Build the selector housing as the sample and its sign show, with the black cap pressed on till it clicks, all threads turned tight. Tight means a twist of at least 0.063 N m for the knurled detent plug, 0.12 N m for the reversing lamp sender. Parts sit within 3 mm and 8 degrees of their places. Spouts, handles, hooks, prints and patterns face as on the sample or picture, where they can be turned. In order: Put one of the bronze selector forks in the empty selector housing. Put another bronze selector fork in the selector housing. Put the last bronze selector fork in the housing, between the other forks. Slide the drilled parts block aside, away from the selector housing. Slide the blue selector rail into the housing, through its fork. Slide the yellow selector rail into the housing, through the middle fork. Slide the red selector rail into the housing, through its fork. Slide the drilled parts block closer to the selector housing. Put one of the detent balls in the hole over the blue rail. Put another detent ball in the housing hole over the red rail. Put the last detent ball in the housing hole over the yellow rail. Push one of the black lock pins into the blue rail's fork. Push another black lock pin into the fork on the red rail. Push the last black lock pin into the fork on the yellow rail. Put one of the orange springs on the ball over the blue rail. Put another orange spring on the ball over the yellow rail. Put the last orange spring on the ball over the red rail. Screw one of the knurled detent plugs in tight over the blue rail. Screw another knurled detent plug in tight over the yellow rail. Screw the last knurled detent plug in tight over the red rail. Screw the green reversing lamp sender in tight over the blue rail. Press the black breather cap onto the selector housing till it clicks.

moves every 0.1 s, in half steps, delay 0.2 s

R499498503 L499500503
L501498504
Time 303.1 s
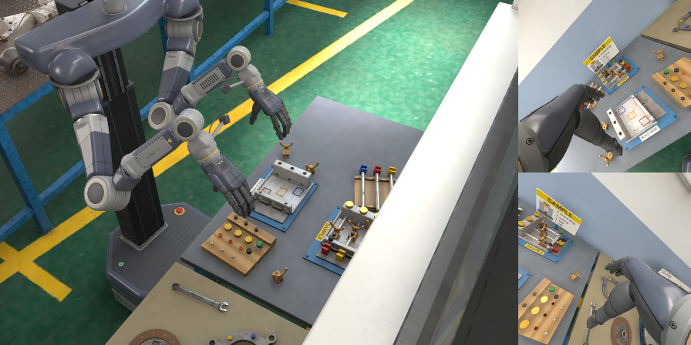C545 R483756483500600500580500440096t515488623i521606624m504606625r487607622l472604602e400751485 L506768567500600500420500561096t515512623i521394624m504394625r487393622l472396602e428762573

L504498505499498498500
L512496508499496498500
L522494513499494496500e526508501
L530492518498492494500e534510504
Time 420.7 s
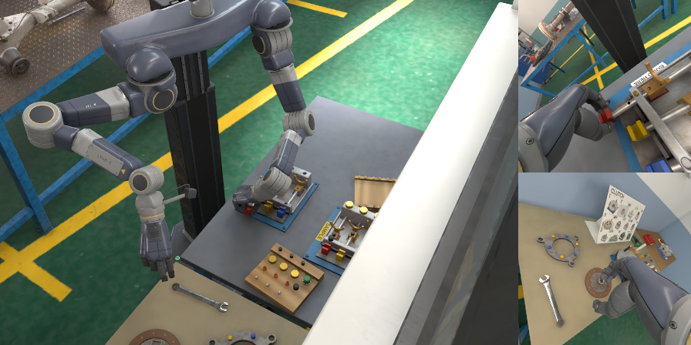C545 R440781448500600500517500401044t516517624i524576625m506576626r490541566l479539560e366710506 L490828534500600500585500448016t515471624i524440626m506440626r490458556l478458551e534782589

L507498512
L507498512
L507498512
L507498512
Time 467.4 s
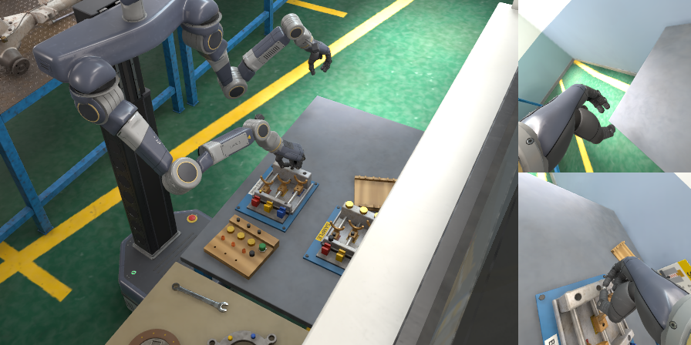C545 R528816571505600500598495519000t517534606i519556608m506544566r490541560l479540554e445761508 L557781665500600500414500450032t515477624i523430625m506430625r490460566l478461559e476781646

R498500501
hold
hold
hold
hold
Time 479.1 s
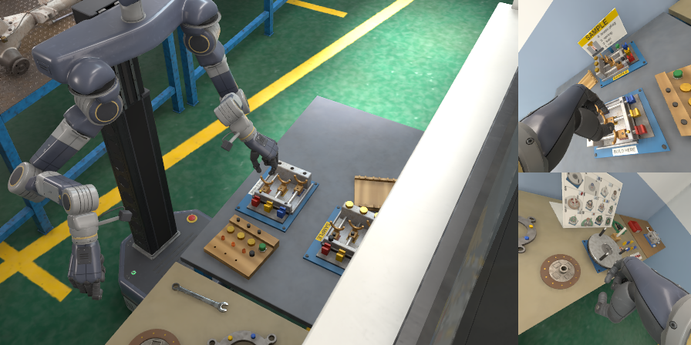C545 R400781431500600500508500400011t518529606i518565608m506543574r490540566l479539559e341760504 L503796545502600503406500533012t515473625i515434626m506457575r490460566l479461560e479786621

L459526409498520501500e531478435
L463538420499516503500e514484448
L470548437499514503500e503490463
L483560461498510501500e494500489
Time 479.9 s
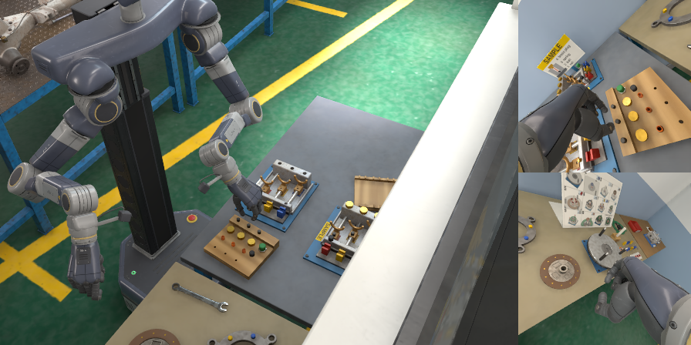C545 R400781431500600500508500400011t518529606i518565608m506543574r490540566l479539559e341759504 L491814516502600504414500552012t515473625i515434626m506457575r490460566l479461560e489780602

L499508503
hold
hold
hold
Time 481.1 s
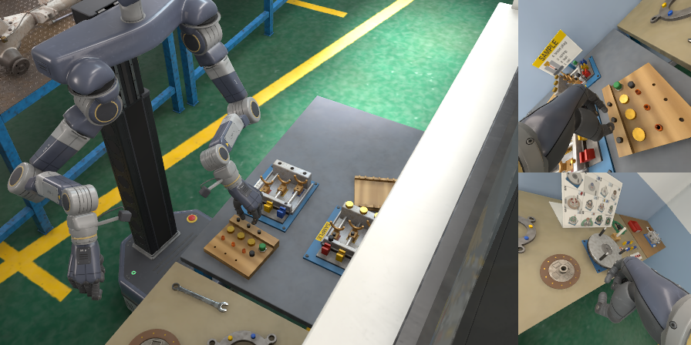C545 R400781431500600500508500400011t518529606i518565608m506543574r490540566l479539559e341759504 L491818516502600503414500552012t515473625i515434626m506457575r490460566l479461560e487781604

L502520506
L502522506
L500520504
L499516503
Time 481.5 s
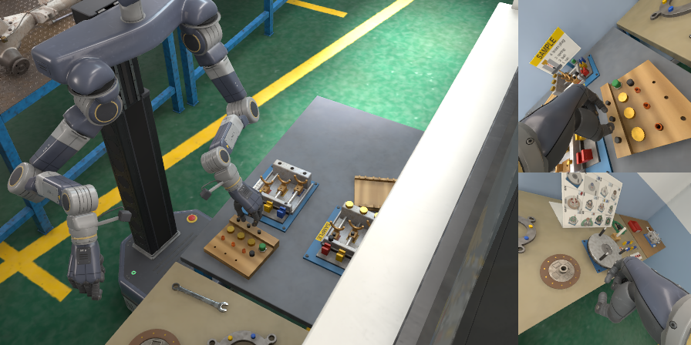C545 R400781431500600500508500400011t518529606i518565608m506543574r490540566l479539559e341759504 L491821516502600503414500552012t515473625i515434626m506457575r490460566l479461560e486782605

hold
L501502502
hold
Lt500493500i501506500
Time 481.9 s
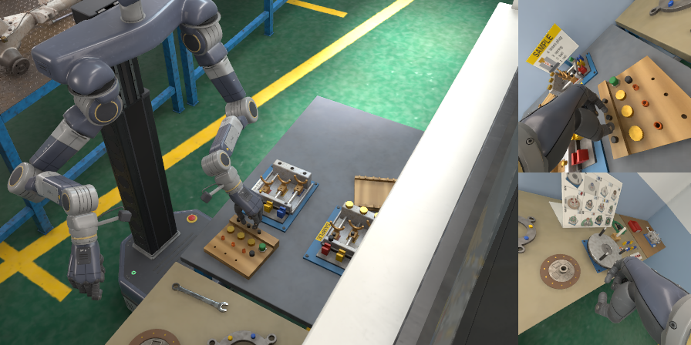C545 R400781431500600500508500400011t518529606i518565608m506543574r490540566l479539559e341759504 L491824517502600503414500552012t515473625i515434626m506457575r490460566l479461560e485782606

hold
Lt500493500i501507500
Lt500493500i500506500
Li500506500
Lt500497499
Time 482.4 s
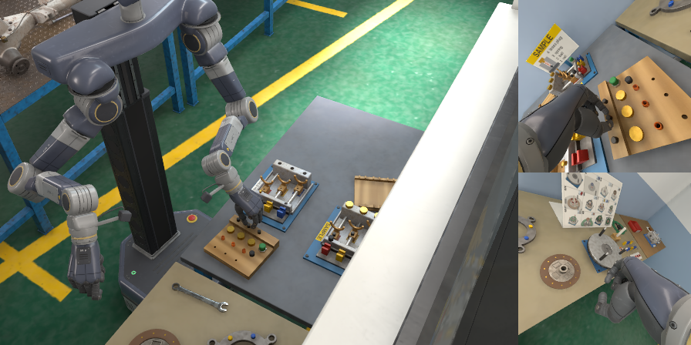C545 R400781431500600500508500400011t518529606i518565608m506543574r490540566l479539559e341759504 L491824517502600503414500552002t515466625i516441626m506457575r490460566l479461560e485782606

Lt501490496i502509496m500500499r500500499l500500499
Lt502483493i503516493m500500497r500500497l501500497
L499500503t502477491i504520491
Lm500500497r500500497l501499497
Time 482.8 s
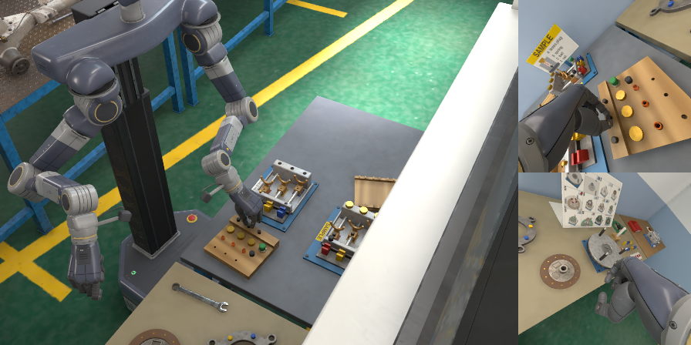C545 R400781431500600500508500400011t518529606i518565608m506543574r490540566l479539559e341759504 L491824517502600503414500552000t515465625i516443626m506457574r490460566l479461560e485782606

L499492503t503479492m500500497r500500497l501500497
L499482503t508481493i497519491m500500497r500500497l500500498
L501470502t510489497i494514494m500500497r500500497l500500498
L499462503500502500500t512492498i496511496m500500497r500499497l500500498
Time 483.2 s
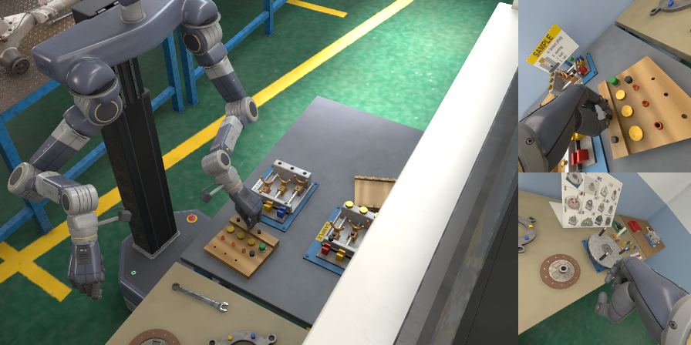C545 R400781431500600500508500400011t518529606i518565608m506543574r490540566l479539559e341759504 L491824517502600503414500552000t509460623i524446625m506457570r490460562l479460556e485782606

L505458509t512488496i501510496m500500497l500499498e516492496
L515460516500502500500m500500497r500499498l500499498
L531468531500506500500t501487496m500500497
L551476549500512500500t498489497r499499499l500499499
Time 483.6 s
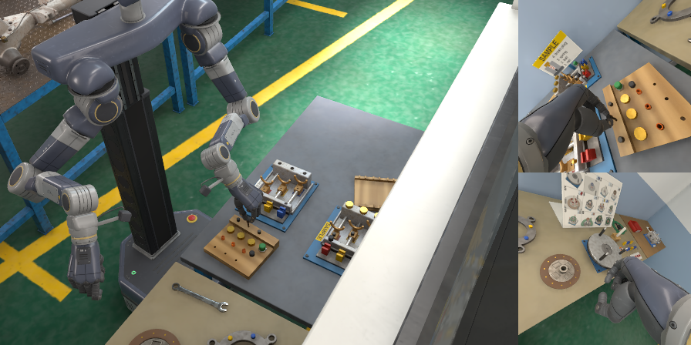C545 R400781431500600500508500400011t518529606i518565608m506543574r490540566l479539559e341759504 L492815517502600503415500552000t519464625i516443626m506456566r490459558l479460553e488781606

L565484565500516500500t496492498i502510497m500499498r499499499l500499499e480516576
L572488571500516500500t496490497i502511496e468516578
L575492574500516500500t497488496i502513496r500499499e458514569
L575494574500516500500t499486495i503515494r500498499e459510560
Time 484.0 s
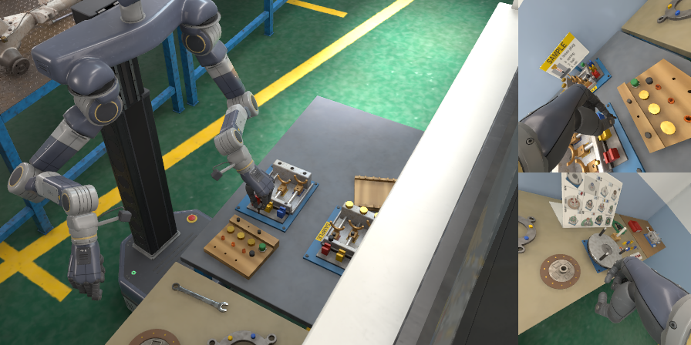C545 R400781431500600500508500400011t518529606i518565608m506543574r490540566l479539559e341760504 L502811526502600503419500559000t519463625i516443626m506456564r490459557l478459551e485783616

L575498574500516500500t500484494i503517493e466504551
L577502574500516500500t501482493i503519492e477498547
L571510569500514500500t502480492i503520491e488494541
L562520562502514499500e494494536
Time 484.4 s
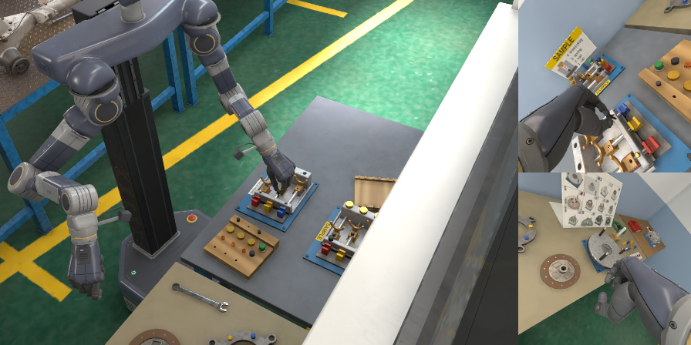C545 R400781431500600500508500400011t518529606i518565608m506543574r490540566l479539559e341759504 L520810544502600502428500570000t516463625i516443626m506455563r490457556l478458551e476785632

L546524547502510499500e497494527
L525524527e495498515
L509518512500502500500e494500507
L501510504e497502503
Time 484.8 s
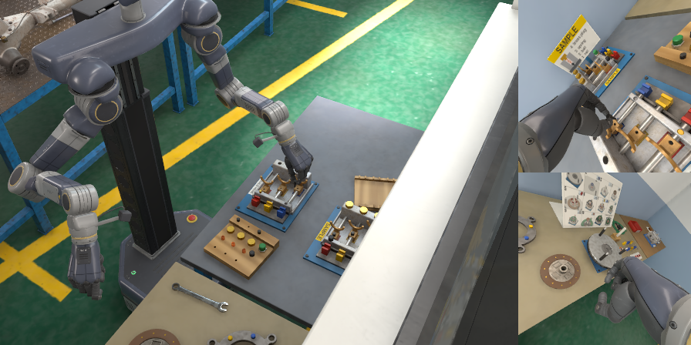C545 R400781431500600500508500400011t518529606i518565608m506543574r490540566l479539559e341759504 L531814554502600502434500575000t516463624i516444625m506455563r490457556l478458551e475784637

hold
hold
hold
L500502506498500494500
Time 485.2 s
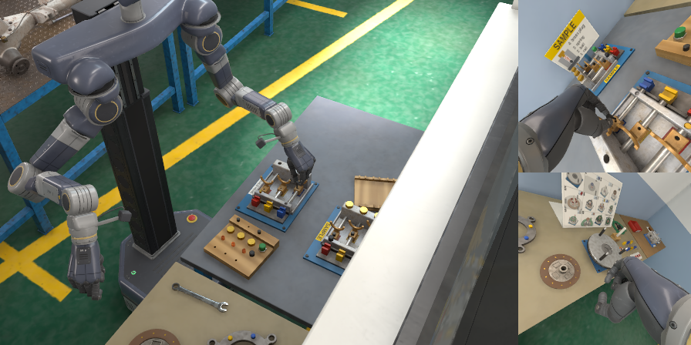C545 R400781431500600500508500400011t518529606i518565608m506543574r490540566l479539559e341760504 L532816556502600502435500576000t516463624i516444625m506455563r490457556l478458551e474785638

L501504508496500491500
L500504506
L499504503
L498506501
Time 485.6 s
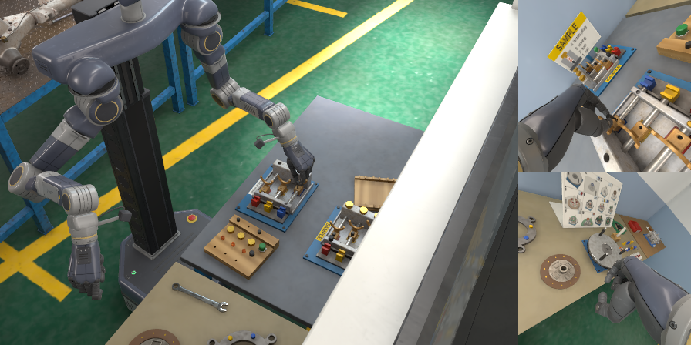C545 R400781431500600500508500400011t518529606i518565608m506543574r490540566l479539559e341760504 L533817556506600501435503576000t516463624i516444625m506455563r490457556l478458551e470785638

L499508503
L499508503
hold
hold
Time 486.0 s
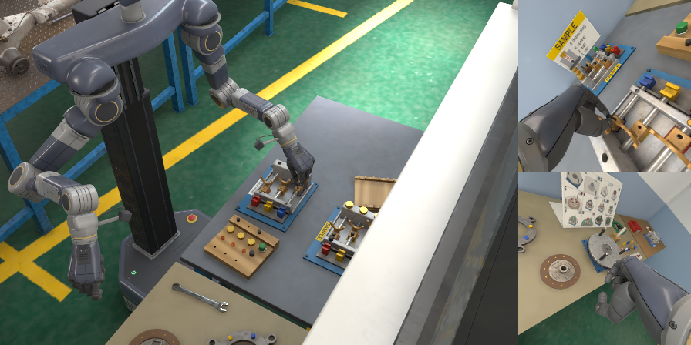C545 R400781431500600500508500400011t518529606i518565608m506543574r490540566l479539559e341760504 L533818556506600501435504576000t516463624i516444625m506455563r490457556l478458551e469786638

L501502502
hold
hold
L499506503
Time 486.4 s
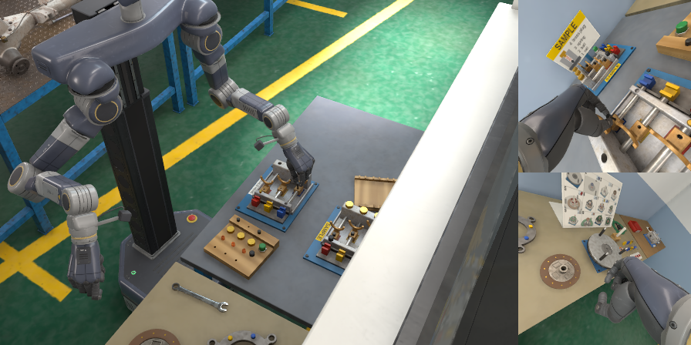C545 R400781431500600500508500400011t518529606i518565608m506543574r490540566l479539559e341760504 L533819556506600501435503576000t516463624i516444625m506455563r490457556l478458551e469786638

L499512503
L499516503
L499518503
L501518502
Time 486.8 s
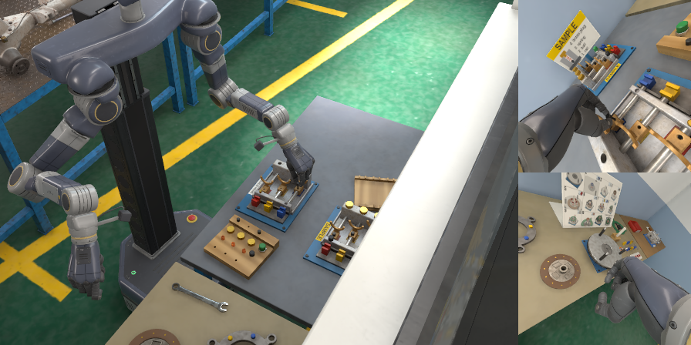C545 R400781431500600500508500400011t518529606i518565608m506543574r490540566l479539559e341759504 L533819556507600500435504576000t515463624i516444625m506455563r490457556l478458551e469786638

hold
Lt502488495i502511495
Lt501493498i501506498
Lt500500502i499499502m500501512r500503510l501503509
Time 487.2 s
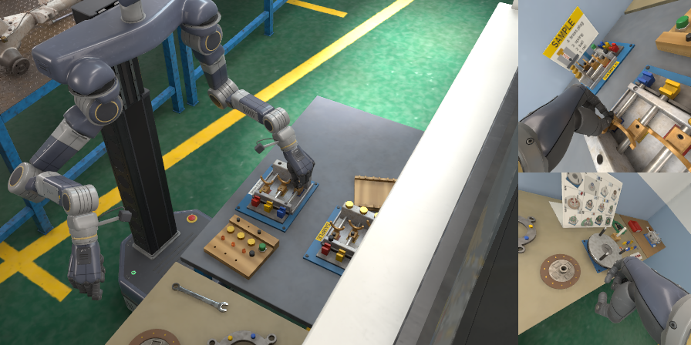C545 R400781431500600500508500400011t518529606i518565608m506543574r490540566l479539559e341760504 L533822556506600501435503576000t515458623i517449623m506455563r490457556l478458551e468786638

hold
L499498503t500513501i498487501m500500509r500502508
Lr500500502
Lr500500501
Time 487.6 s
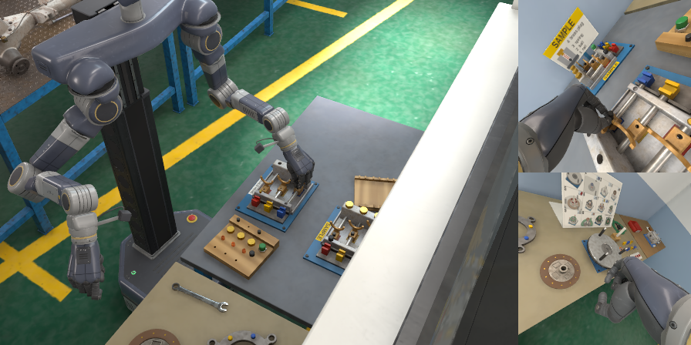C545 R400781431500600500508500400011t518529606i518565608m506543574r490540566l479539559e341760504 L533821556506600501435503576000t514460625i516446626m506457574r490460565l479461559e468786638

hold
L500494504t500503500
L500486504t499503500
L501482504
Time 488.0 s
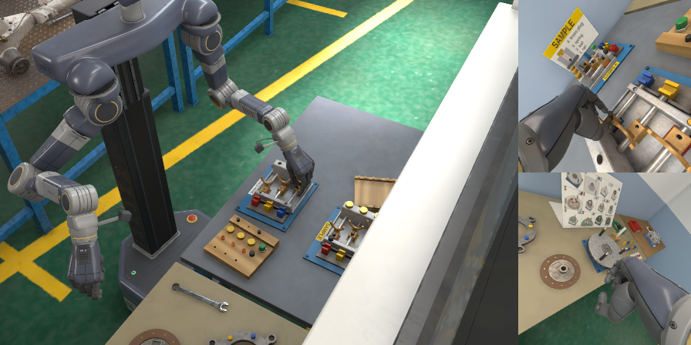C545 R400781431500600500508500400011t518529606i518565608m506543574r490540566l479539559e341760504 L533821556506600501435503576010t516471625i515435626m506456575r490460566l479461560e468786638

L501484502
L499486503
Lt499500500
L499496503
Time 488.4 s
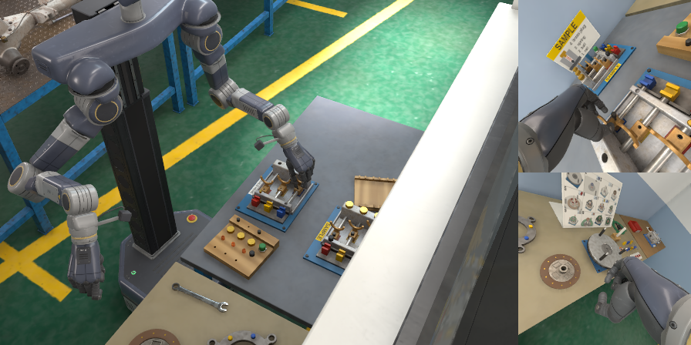C545 R400781431500600500508500400011t518529606i518565608m506543574r490540566l479539559e341760504 L533818556506600501435503576012t515473625i515435626m506456575r490460566l479461560e469786638

hold
hold
Lt499499500
hold
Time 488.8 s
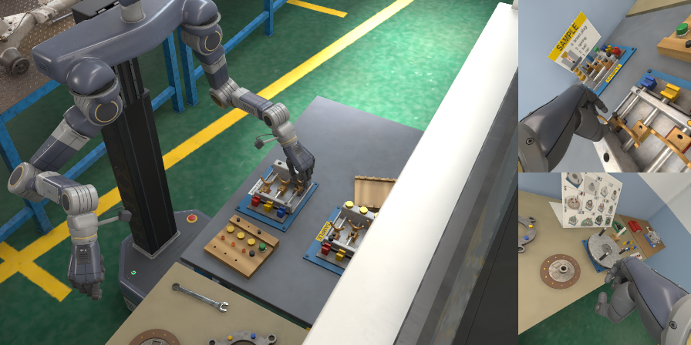C545 R400781431500600500508500400011t518529606i518565608m506543574r490540566l479539559e341760504 L533817557506600501435503576012t515473625i515435626m506456575r490460566l479461560e470785638

hold
hold
L498502501t500500499
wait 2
Lt500500501
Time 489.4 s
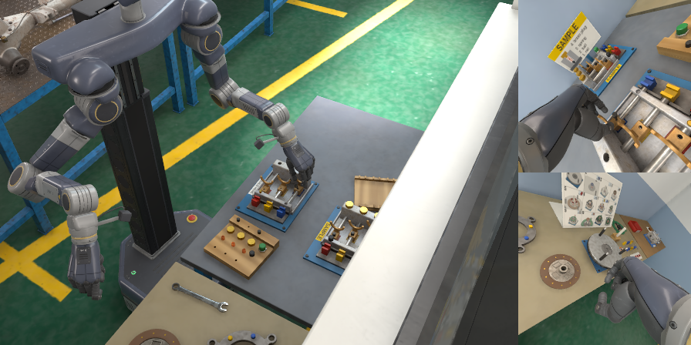C545 R400781431500600500508500400011t518529606i518565608m506543574r490540566l479539559e341760504 L533817556506600501435503576011t515472624i515435626m506456575r490460566l479461560e470786638

Lt500500501
L501498502
L501492502502504499500
L498486501504508500500
L495488498509516501500
L493494494515526501500
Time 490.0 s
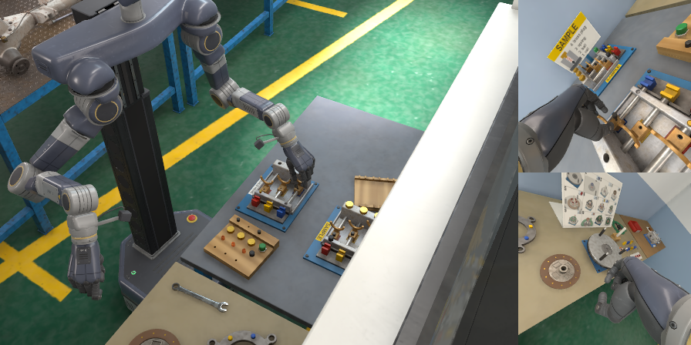C545 R400781431500600500508500400011t518529606i518565608m506543574r490540566l479539559e341760504 L533817556506600502436503577011t515472625i515435626m506456575r490460566l479461560e471785638

L495498493518530502500
L495500493517530500500
L493500492517530500500
L491500493516530498500
